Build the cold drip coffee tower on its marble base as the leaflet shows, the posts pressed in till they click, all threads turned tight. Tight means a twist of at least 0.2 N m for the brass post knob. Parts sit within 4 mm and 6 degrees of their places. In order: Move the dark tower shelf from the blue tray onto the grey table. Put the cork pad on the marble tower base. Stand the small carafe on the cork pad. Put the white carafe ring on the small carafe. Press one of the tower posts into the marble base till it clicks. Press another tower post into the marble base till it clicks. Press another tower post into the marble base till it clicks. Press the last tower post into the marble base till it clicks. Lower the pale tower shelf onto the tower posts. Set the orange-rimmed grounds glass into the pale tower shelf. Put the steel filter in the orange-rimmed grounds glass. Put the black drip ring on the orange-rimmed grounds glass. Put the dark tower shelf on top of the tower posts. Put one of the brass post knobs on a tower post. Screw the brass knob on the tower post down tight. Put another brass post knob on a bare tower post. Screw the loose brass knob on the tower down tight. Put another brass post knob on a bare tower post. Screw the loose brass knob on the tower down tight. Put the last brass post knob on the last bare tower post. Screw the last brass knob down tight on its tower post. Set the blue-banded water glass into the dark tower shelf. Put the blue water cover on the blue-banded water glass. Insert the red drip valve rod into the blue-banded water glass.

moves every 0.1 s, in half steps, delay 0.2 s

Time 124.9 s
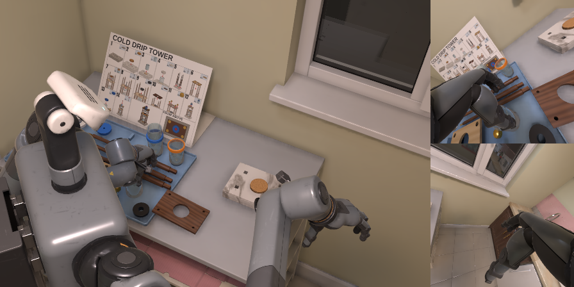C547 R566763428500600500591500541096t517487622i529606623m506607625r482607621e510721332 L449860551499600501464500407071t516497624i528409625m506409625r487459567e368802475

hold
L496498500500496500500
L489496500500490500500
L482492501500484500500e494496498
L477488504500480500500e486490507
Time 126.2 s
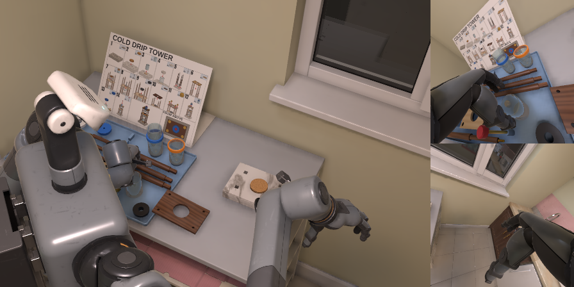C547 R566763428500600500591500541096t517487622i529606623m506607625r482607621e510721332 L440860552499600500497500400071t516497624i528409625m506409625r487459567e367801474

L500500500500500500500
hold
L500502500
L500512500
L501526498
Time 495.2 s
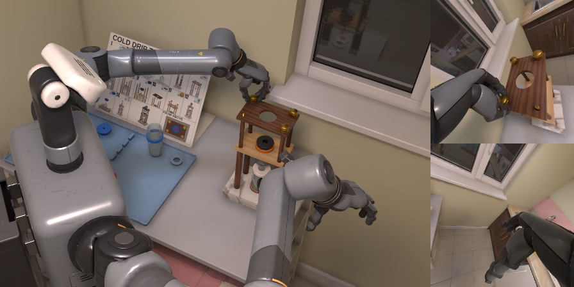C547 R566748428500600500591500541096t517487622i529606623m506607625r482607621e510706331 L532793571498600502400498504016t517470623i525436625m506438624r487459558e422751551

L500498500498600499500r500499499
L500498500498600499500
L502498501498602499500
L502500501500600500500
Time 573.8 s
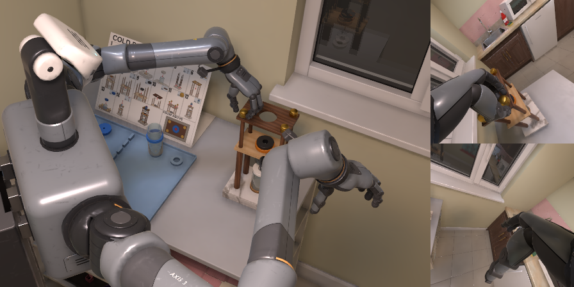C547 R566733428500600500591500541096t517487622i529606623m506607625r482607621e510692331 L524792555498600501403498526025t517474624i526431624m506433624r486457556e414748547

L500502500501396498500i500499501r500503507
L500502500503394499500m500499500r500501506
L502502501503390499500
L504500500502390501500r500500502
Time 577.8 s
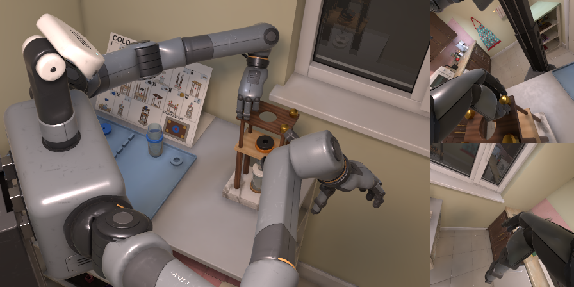C547 R566733429500600500591500541096t517487622i529606623m506607625r482607621e510692331 L525793555500600500518500598015t516470623i525436625m506441624r487458557e455737540

L490496503501410498500t501501500m500499500r500501501
L490496504500394500500t501501500i500498500m500499500
L492496503499390497500t501502500i500498500m500499500e380524524
L495498502499388497500t500504500i500496500m500499499
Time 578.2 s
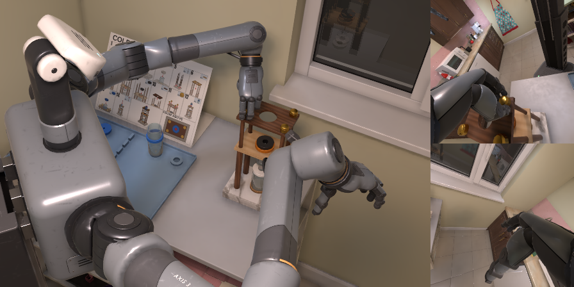C547 R566734428500600501591500541096t517487622i529606623m506607625r482607621e510692331 L524793555500600502472498596019t516472624i525434625m506437625r487458557e438743545

L498498504501388498500t500503500
L499500502501390498500i500498500m500502498e413516497
L500498500500394496500m500504498e437542479
L500496500500394496500i500501500
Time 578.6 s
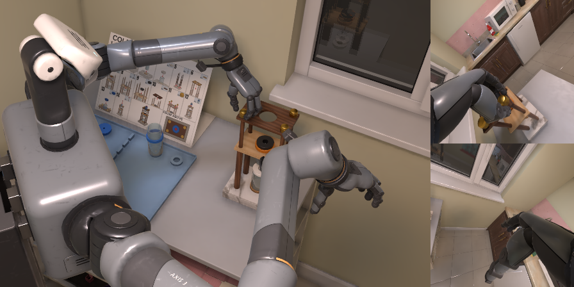C547 R566733428500600500591500541096t517487622i529606623m506607625r482607621e511692332 L524793556498600502407497535027t517475623i526430625m506433625r487458557e416746547

L500496500500390496500m500503499e484556465
L501496498502390494500i500502500
L501496498502390496500m500500501
L503496499502390496500i500502499m500499501
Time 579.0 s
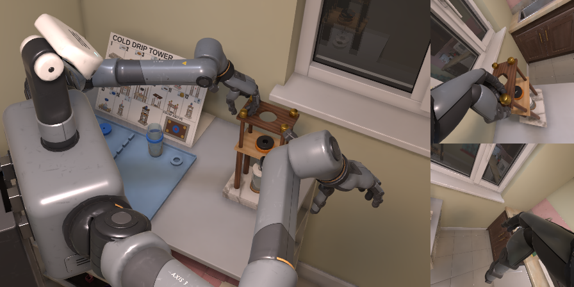C547 R566733428500600500591500541096t517487622i529606623m506607625r482607621e511692332 L523793555499600500406499467025t517475623i526429625m506436623r487458557e413758540

L504496500503390497500
L504496500503390499500
L503496497501396498500i500499500m500496500r500501504
L502496496503432499500r500502506
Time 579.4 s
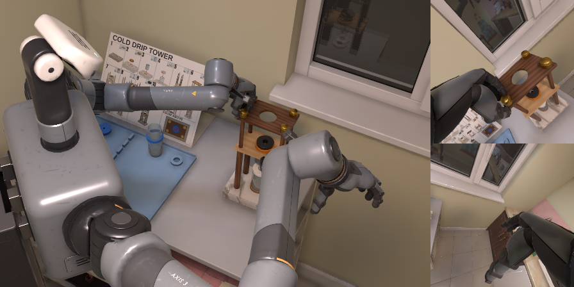C547 R566733428500600500591500541096t517487622i529606623m506607625r482607621e510692332 L524793555499600500460500408025t517475623i525432624m506436624r487458557e428767530

Lr500502506
Lr500501505
Lr500500504
hold
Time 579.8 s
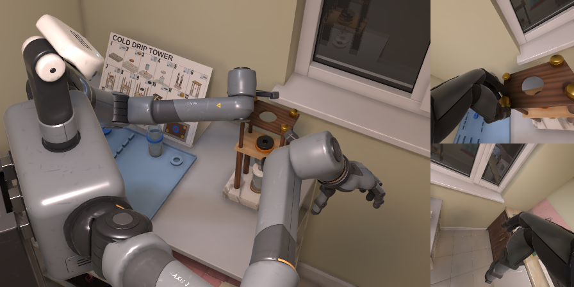C547 R566733428500600500591500541096t517487622i529606623m506607625r482607621e510692331 L524792555499600501498501400027t517475623i526431624m506432624r487460564e436769526

hold
L504500500t500495500i500504500m500504500
L508502497498502499500
L508502497498504499500t501500500m500504500
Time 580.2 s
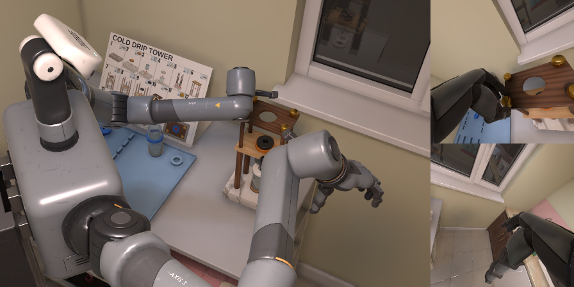C547 R566733428500600500591500541096t517487622i529606623m506607625r482607621e510692331 L524792555500600501498501400026t516475623i525431624m506432624r487460567e436768526

L503500499500506500500t501502500i500504500m500504500
L500500500501514498500i500504500m500504500
L499500502501526498500t500501500m500504500
L499500502500546500500t500496500i500500499m500500499
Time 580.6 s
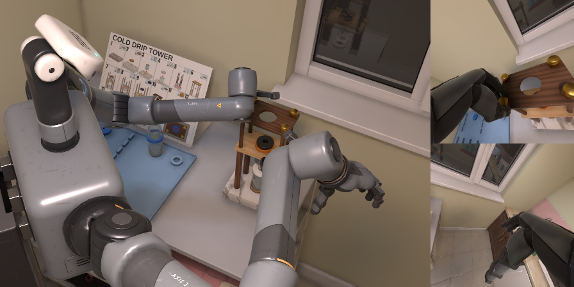C547 R566733428500600500591500541096t517487622i529606623m506607625r482607621e510692331 L525792554500600501494501400021t517474624i525435624m506437624r487460567e436768526

L498500499500574500500t500491498i500501499m500501499r500500498
L498498499500596500500t501487497i500503499m500503498r500500497
L498498499500604500500t500489497i500504499
L499498502500604500500i500505499m500506498r500500497
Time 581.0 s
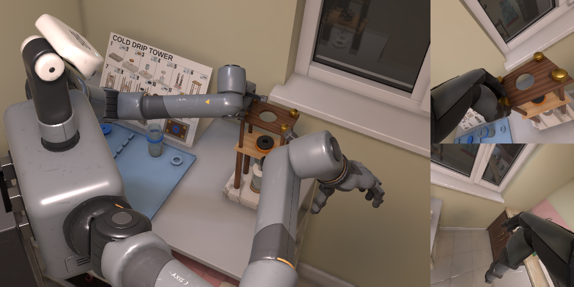C547 R566733428500600501591500541096t517487622i529606623m506607625r482607621e510692331 L525793554499600501444500417017t518471623i525437624m506438624r487460565e423766533

L499498502500604500500r500500497
L499498502500602500500
L500498500500602500500r500500497
L499496502500604500500
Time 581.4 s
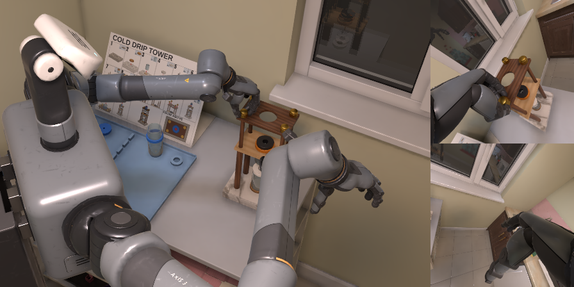C547 R566733428500600500591500541096t517487622i529606623m506607625r482607621e510692331 L525793554499600502404499472016t518471623i525437624m506438624r487460562e413757541

L499498502500604500500
L501498503500604500500r500499498
L502496501499604502500
L502496501499604502500
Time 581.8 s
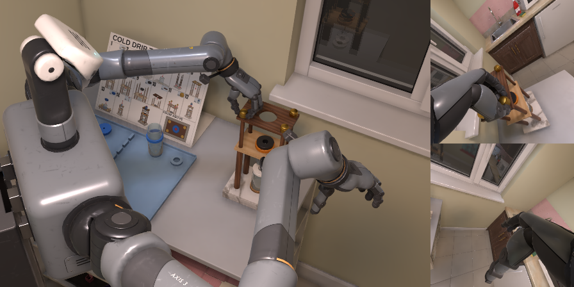C547 R566733428500600500591500541096t517487622i529606623m506607625r482607621e510692331 L525793555500600503417498555016t518471623i525437624m506438624r487460559e421748547

L502498501499604502500r500499498
L504498502500604500500
L502496501500604500500
L503496499499584502500
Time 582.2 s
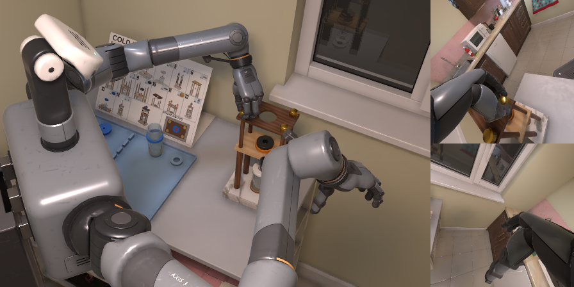C547 R566733428500600500591500541096t517487622i529606623m506607625r482607621e510692332 L525793555502600502480498598016t518471623i525437624m506438624r487458557e443742544

L503496499501544503500
hold
hold
hold
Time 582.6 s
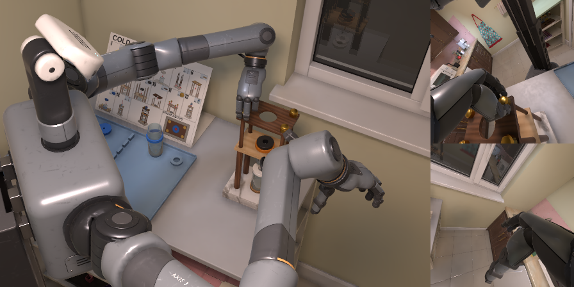C547 R566733428500600500591500541096t517487622i529606623m506607625r482607621e511692332 L525793555502600501518499598016t518471623i525437624m506439624r487458556e454738540

L502496501500494504500t499495499i500503499m500503499
L502494501500482504500t500499500i500501500m500501500
L500494500499448502500t500501500i500499500m500499500
L499496502500412500500t500501500i500499500m500498500
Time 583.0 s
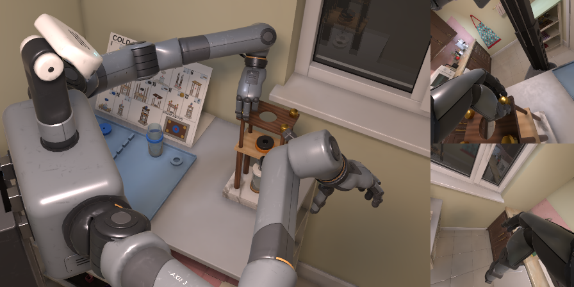C547 R566733428500600500591500541096t517487622i529606623m506607625r482607621e510692331 L525793555500600501515499599017t518471623i525437624m506438624r487458556e454738540

L495498502500394500500t500501500i500498500m500497500
L493498501500390500500t501502500i500498500m500497500e380530524
L496498500501392498500
L499500497501392498500t500501500
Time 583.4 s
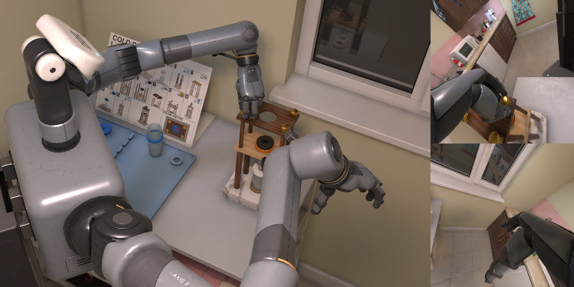C547 R566733428500600500591500541096t517487622i529606623m506607625r482607621e510692331 L525792555498600501443498582022t518473624i525433625m506435624r487458556e432745546

L501502498499394497500i500500499
L501502498499396497500
L500500500501398498500m500499500r500500501
L500500500501396498500i500500501m500498500r500501503e483546472
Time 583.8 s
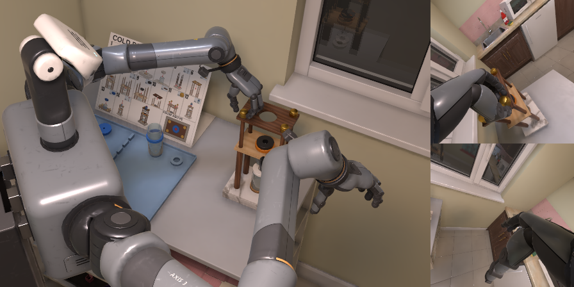C547 R566733428500600500591500541096t517487622i529606623m506607625r482607621e510692331 L525792555498600501403498526024t518475624i525433624m506434624r487458556e414748546

L499502497501394498500t499500500i500499501m500497500r500501505
L501502498503392499500r500501505
L503500499503390499500i500499500r500501506
L503500499502392501500r500501505
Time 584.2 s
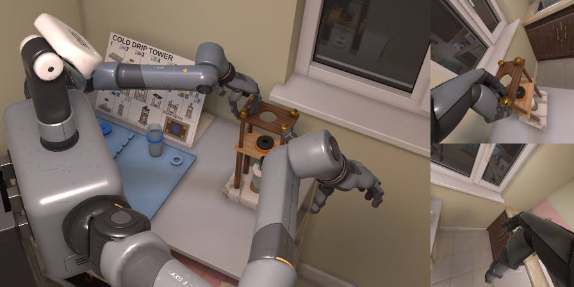C547 R566733428500600500591500541096t517487622i529606623m506607625r482607621e511692332 L524792555499600500413499450026t518475624i525432625m506432624r487459560e415759540

L503502499501390503500r500500504
L501502498501394503500
L499500497504428502500e567508469
L499500497
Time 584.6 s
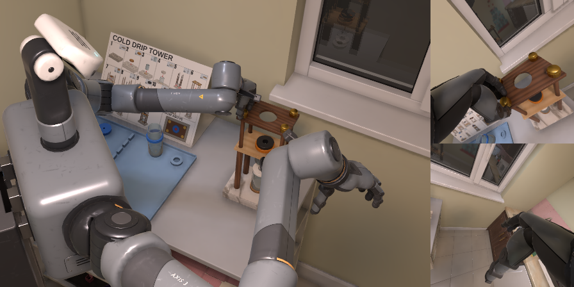C547 R566733428500600500591500541096t517487622i529606623m506607625r482607621e510692331 L525792555500600500486500401027t517475624i525431625m506431624r487460566e433766529

L498500499501494503500
hold
Lt500498500i500502500m500501500
L498502499500502500500t500495500i500505500m500504500
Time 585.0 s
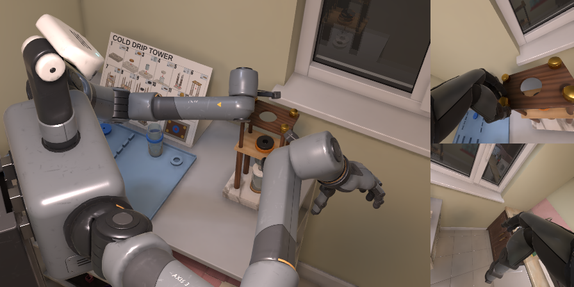C547 R566733428500600500591500541096t517487622i529606623m506607625r482607621e510692331 L525792555500600501499501400027t517475624i525431625m506431624r487460566e437766528

L498504499500504500500
L498504499499506502500t500496500i500505500m500504500
L497502501499508502500t500501500i500500499m500504501
L497500501500518500500m500504501
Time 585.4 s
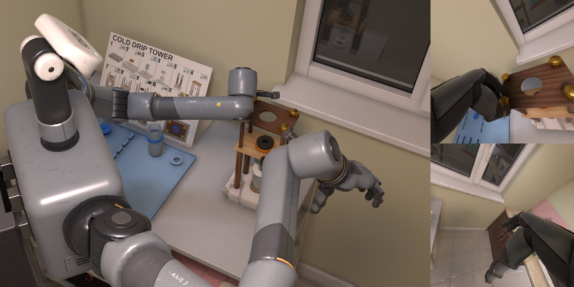C547 R566733428500600500591500541096t517487622i529606623m506607625r482607621e510692331 L525793554499600501496501400020t517472624i525435625m506435624r487460566e436766528

L497500501500532500500m500505500
L497500501498558499500i500499501m500506500
L498500499498586499500t500496499m500502499
L498498499500600500500t500491498i500502500m500502498r500500498
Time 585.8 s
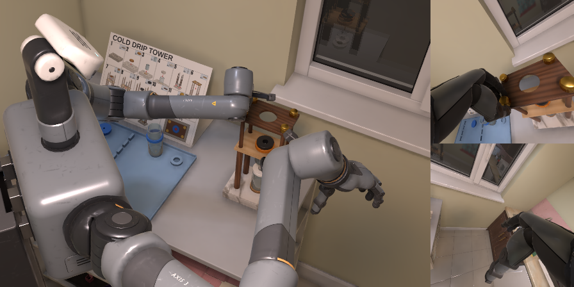C547 R566733428500600500591500541096t517487622i529606623m506607625r482607621e510692331 L524793555499600501478500403020t517473624i525434624m506439625r487460566e429766532

L501498498498602499500t501488497i500505498m500503497r500500497
L501500498498604499500t501490497m500504498
L501500498498604499500i500506498r500500497
L502498496498604499500t501492498r500500497
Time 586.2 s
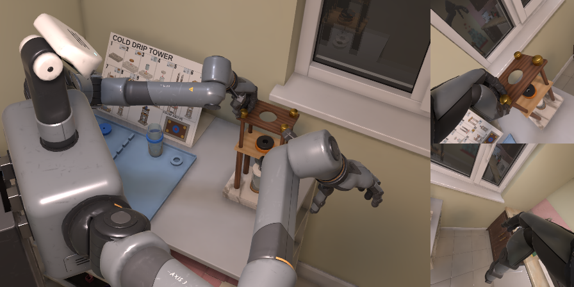C547 R566733429500600500591500541096t517487622i529606623m506607625r482607621e511692332 L524793555498600501412499452015t517468623i525433624m506441624r487459564e414758540

L500498496498602499500
L500498496498604499500r500500497
L500498496499604502500
L500498496499604502500
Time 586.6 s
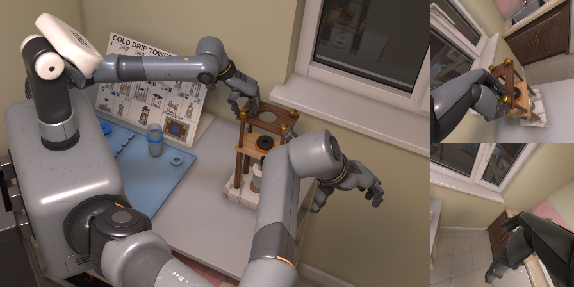C547 R566733429500600500591500541096t517487622i529606623m506607625r482607621e510692331 L524793556499600502401498517015t517468623i525433624m506441624r487459561e415748547

L498498495497604501500r500499498
L498498495497606501500
L497498497499606502500
L495498496499604502500r500499499
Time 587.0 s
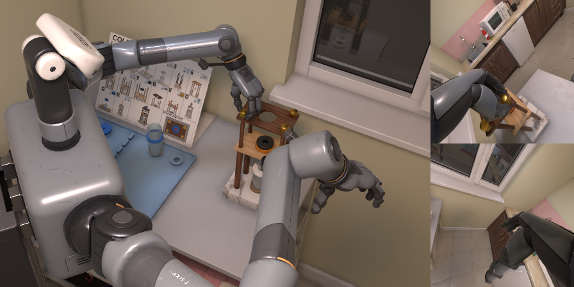C547 R566733428500600500591500541096t517487622i529606623m506607625r482607621e510692331 L525793556501600502451499587015t517468623i525433624m506441624r487459558e434743547

R496498498 L494498498499600502500
L494496500501570503500
hold
hold
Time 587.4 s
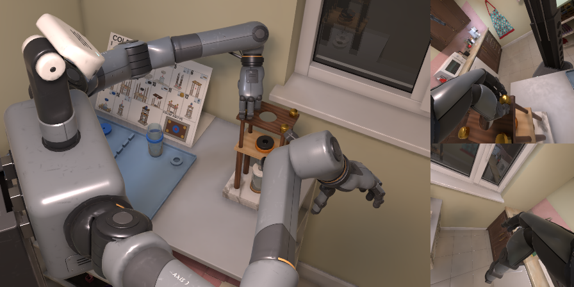C547 R566734428500600500591500541096t517487622i529606623m506607625r482607621e510692331 L526793555502600500512500599015t517469623i525434624m506441624r487458557e455737540

L491496501501500503500
R494498498 Lt501493498i500505499
L491496501502496505500t501497499i500502499m500502499
L487496501502488505500t501500500i500499500m500499500
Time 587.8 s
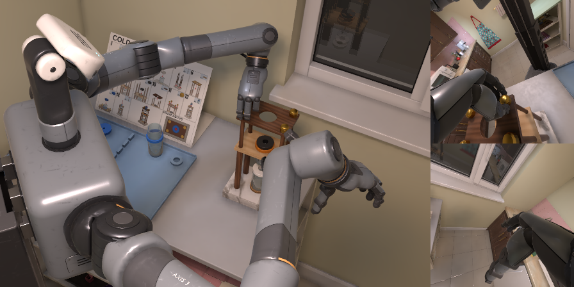C547 R566733428500600500591500541096t517487622i529606623m506607625r482607621e510692331 L526793555502600500518500598015t516469623i525434624m506441624r487458557e455737540

L484496502502454505500t500501500
L486496503501416503500t501501500i500497500m500498500
L488498502502396501500t501501499i500497500m500498499
L490498503502390501500t501502500i500497500m500499499e378524528
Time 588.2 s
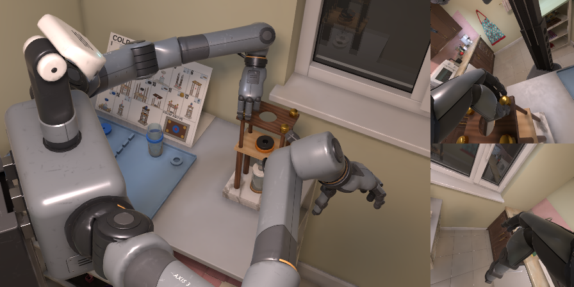C547 R567734428500600501591500541096t517487622i529606623m506607625r482607621e510692331 L525793555499600501494499600019t516472623i525433624m506438625r487458557e445741544

R497498501 L492500503501388498500i500499500e381518521
L497500503501390498500t500501500i500502500m500504498
L497500501500392500500m500506498
L497500501501394498500m500507497e435534484
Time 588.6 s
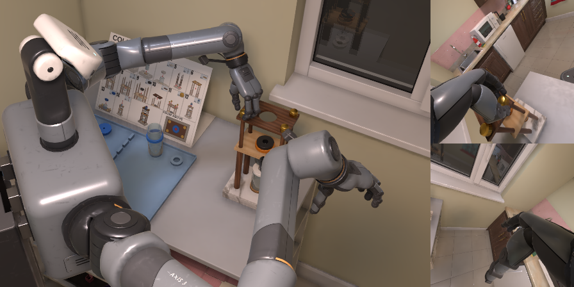C547 R566733428500600500591500541096t517487622i529606623m506607625r482607621e510692332 L523792555498600502417497556026t517474623i526430624m506432625r487458557e421745548

L497500501502394496500i500502500m500507497e458554470
L497498503502390496500m500507498
L497498503501390498500i500502500
L498498499503390499500i500503500m500505499
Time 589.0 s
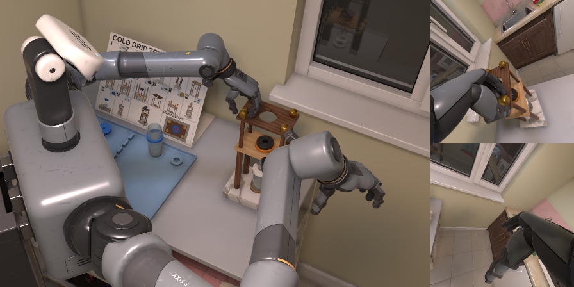C547 R566733428500600500591500541096t517487622i529606623m506607625r482607621e510692331 L524793555498600501400498491023t517473623i526431624m506435624r487458557e411754543

L500498500503390499500i500504499
L501498498503390499500
L501500498503390499500m500499500
L501498498504390500500m500496501
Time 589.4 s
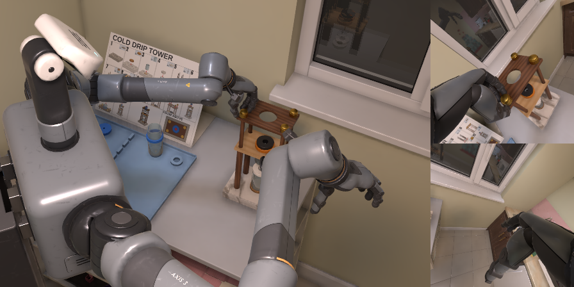C547 R566733428500600500591500541096t517487622i529606623m506607625r482607621e511692332 L523793555499600500446499416020t517473623i525433624m506441623r487458557e422764535

L501498498504420502500
L501498498502466501500i500500501m500497501
Li500499500
L497498501502498501500i500499500
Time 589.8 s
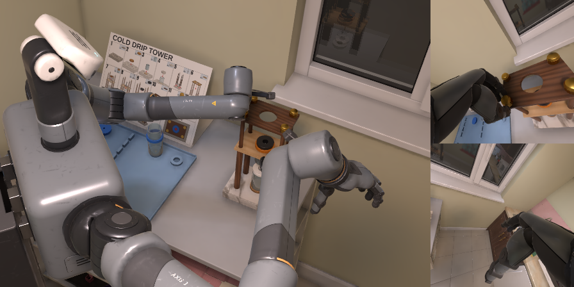C547 R566733428500600500591500541096t517487622i529606623m506607625r482607621e510692331 L524792555499600500498500400021t517474623i525434624m506437624r487458557e436767527

Li500499500
Lt500500501m500500501r500501505
L505502498t500501501i500503501m500503501r500502510
L508502497501504498500m500504500
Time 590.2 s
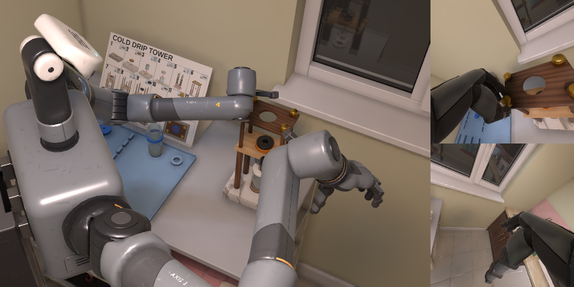C547 R566733428500600500591500541096t517487622i529606623m506607625r482607621e510692331 L523792555499600501499501400022t517474623i525433624m506436624r487458557e436767527

L508502497499506497500i500505500m500505500
L503500499498508499500i500501500m500503500
L500500500500518500500t501495499i500503499m500502499r500500499
L499500497500530500500t501491498i500505498m500503498r500500497
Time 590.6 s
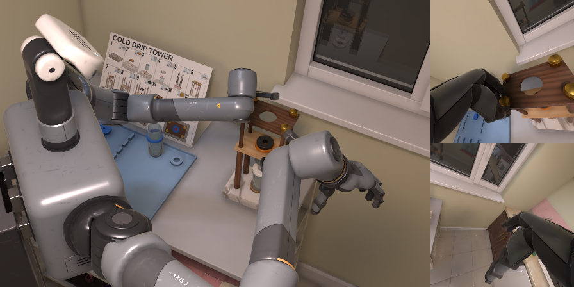C547 R566733428500600500591500541096t517487622i529606623m506607625r482607621e510692332 L525793555499600501495501400020t517475624i525436625m506440625r487460567e436767527

L501500498500554500500t501489498m500503498
L500498500500584500500t500493499r500500497
L498498499500600500500r500500497
L498498499500602500500t500492498i500505499m500504498r500500497
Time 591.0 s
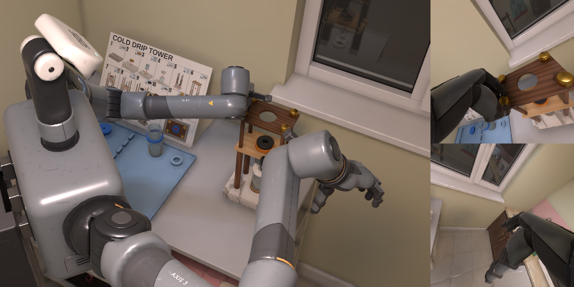C547 R566733428500600500591500541096t517487622i529606623m506607625r482607621e510692331 L525793555499600501455500411016t517471623i525436624m506440624r487460564e425766532

L500498500498602499500t500491498i499506499m500505498r500500497
L501498498498604499500i499507499r500500497
L499498497500604500500i499507498
L498500499499602502500r500499497
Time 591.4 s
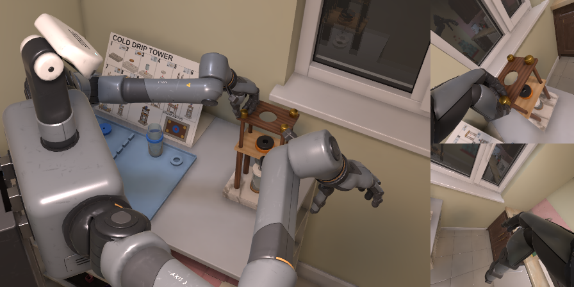C547 R566733429500600500591500541096t517487622i529606623m506607625r482607621e510692331 L525793555499600501409499459016t517471623i525436625m506440624r487460561e413757541

L498500499499602502500
L498498499497602501500
L498498499497604501500r500499499
L499498497497604501500
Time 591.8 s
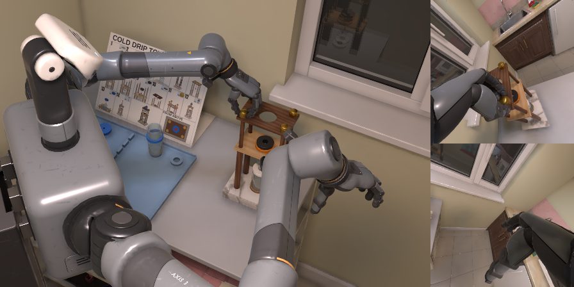C547 R566733428500600500591500541096t517487622i529606623m506607625r482607621e510692331 L525793555499600503410498543016t516471623i525436625m506440624r487459557e418747547

L501498498499604502500
L501498498500604500500
L500498500500604500500
L500498500500602500500
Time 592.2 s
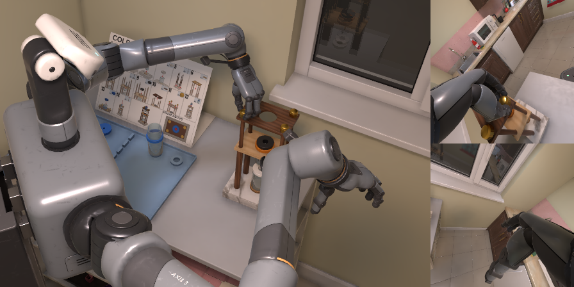C547 R566733428500600500591500541096t517487622i529606623m506607625r482607621e510692331 L525793555500600502467499594016t516471624i525437624m506440624r487458557e439743545

L500498500502572501500
L500498500502532501500
hold
Lm500504498r500499500
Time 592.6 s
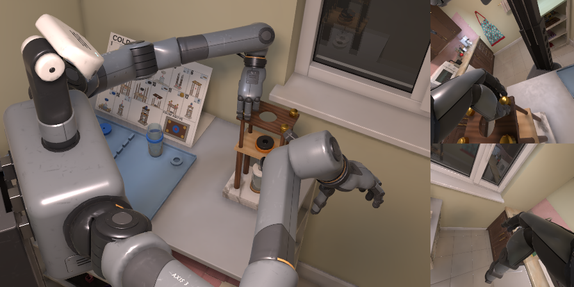C547 R566733428500600500591500541096t517487622i529606623m506607625r482607621e510692331 L525793555501600501518499598016t517471624i525437624m506441624r487458557e455737540

Lt500495498i500504499m500502499
L497498501501494503500t500498500i500502500m500501500
L497498503501488503500t500501500i500499500m500501500r500501500
L494498504500458500500m500499500
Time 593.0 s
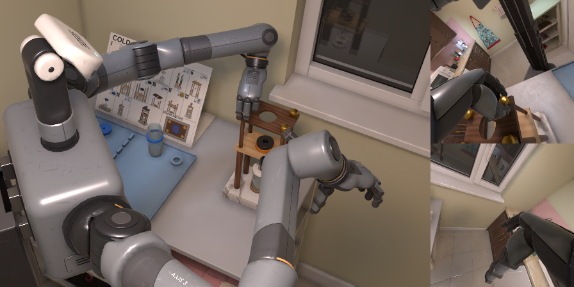C547 R566733428500600500591500541096t517487622i529606623m506607625r482607621e510692331 L525793555501600501518499598016t517471623i525436625m506440624r486457557e455737540

L494498504500420500500t500501500i500498500m500499500
L494498504500398500500t501502500i500498500m500498500
L495498502501390498500t501504500i500496500m500497499e380528529
L495500502501390498500t500503500m500497499
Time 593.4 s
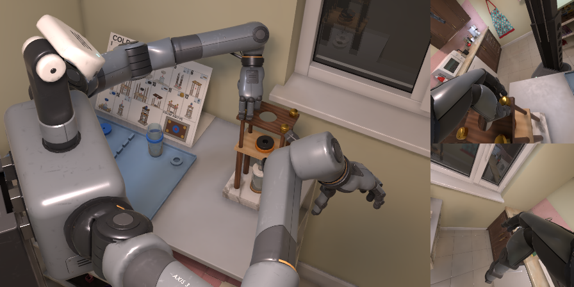C547 R566733428500600501591500541096t517487622i529606623m506607625r482607621e510692331 L525793555499600502476498597020t516473624i525434625m506438625r487458557e440743545

L498500499499392497500i500499500m500499498
L499500497499392497500
L501500498502394496500m500501499
L501500498502396496500m500502500e450526486
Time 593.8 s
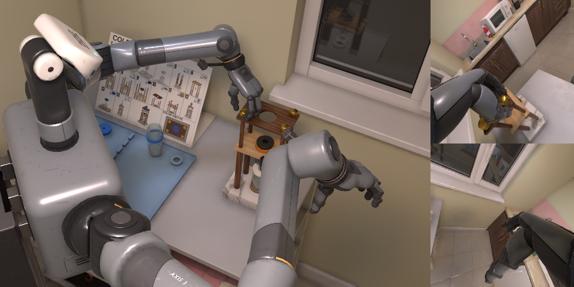C547 R566733428500600500591500541096t517487622i529606623m506607625r482607621e510692331 L524793556498600501409497541027t517476624i526431625m506433624r487458557e418746548

L499498497500398496500
L500498500502396496500
L502500501501394498500i500501499
L503500499501390498500
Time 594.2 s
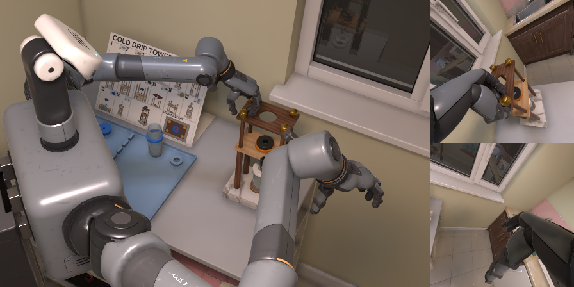C547 R566733428500600500591500541096t517487622i529606623m506607625r482607621e510692331 L524793555499600501406499465026t517476624i526431625m506435624r487458557e412753543

L503500497503390499500
L503500499502390501500m500497500r500500502
L503500499502390501500t500499500i500499501r500501505
L502500496502416501500m500497501r500501505
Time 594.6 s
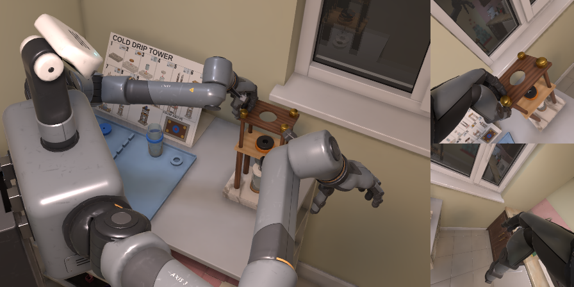C547 R566733428500600500591500541096t517487622i529606623m506607625r482607621e510692332 L524793555500600500452500412026t517476624i525432624m506435624r487458557e426764534

L500498496502460501500r500501506
Lr500501505
hold
L497500501r500500502
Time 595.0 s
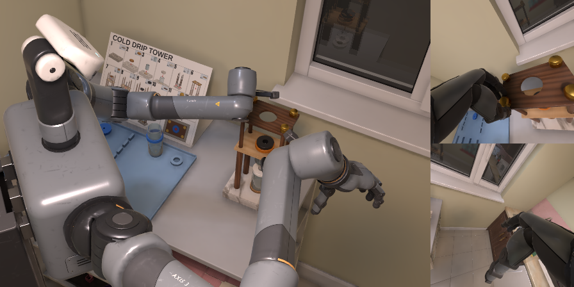C547 R566733428500600500591500541096t517487622i529606623m506607625r482607621e510692331 L525792555500600501499501400027t517475624i525431625m506432625r487460564e436766529

Lr500500501
Lr500500501
L503502499
hold
